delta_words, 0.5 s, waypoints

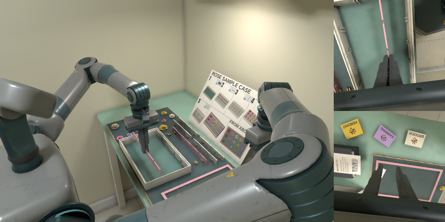R 264 554 583, 0 100 0, -89 0 -46, 34. L -123 652 839, 0 100 0, -89 0 -45, 2. Base. Camera 727, -2 49 87, 100 5 0

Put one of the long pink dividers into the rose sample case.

R right 0 L down 27 near 1 tipaway 0 close 2 B500500500
